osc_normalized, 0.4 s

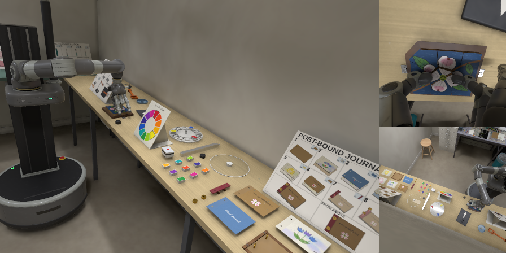R 212 497 37, 2 2 -100, 100 5 2, 41, tips 0 -35 159, 30 123 158, 0 29 160, -30 102 174. Base. Camera 1733 -56 625, -72 57 -40, 58 81 12

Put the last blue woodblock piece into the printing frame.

[-0.001, -0.003, -0.022, 0.000, 0.000, 0.000, 0.66, 0.000, -0.029, 0.013, 0.000, 0.006, -0.006, 0.000, 0.044, 0.020, 0.000, 0.000, 0.000, 0.000, 0.000, 0.000]
